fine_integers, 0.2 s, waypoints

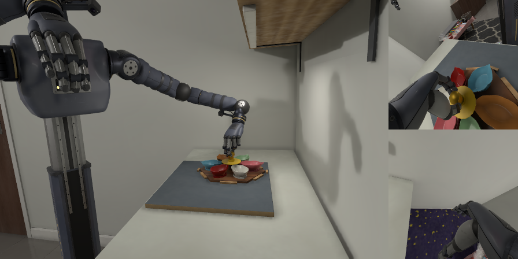R 575 -94 1259, 1 -1 -100, 100 0 1, 96, tips 15 -12 123, 21 106 124, 4 106 125, -13 107 122, -28 104 102. L 331 589 928, 1 -1 -100, -30 95 -1, 26, tips 16 -26 124, 24 -67 125, 6 -67 125, -10 -43 56, -22 -42 50. Base. Camera 1072 -217 1250, -76 62 -19, 64 77 -6
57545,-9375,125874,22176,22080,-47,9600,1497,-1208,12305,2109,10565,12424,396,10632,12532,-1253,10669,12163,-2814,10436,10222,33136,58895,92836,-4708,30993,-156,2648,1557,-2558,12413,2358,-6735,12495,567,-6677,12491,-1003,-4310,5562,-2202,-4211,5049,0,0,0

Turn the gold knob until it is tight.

57664,-9361,125814,22196,22081,-66,9600,1492,-1200,12307,2113,10562,12425,393,10631,12533,-1256,10666,12164,-2816,10434,10224,33125,58946,92673,2427,31320,-132,1152,1377,-4008,12033,2264,-6202,12383,575,-6251,12393,-1015,-4336,5555,-2131,-4124,5093,9,3,-4
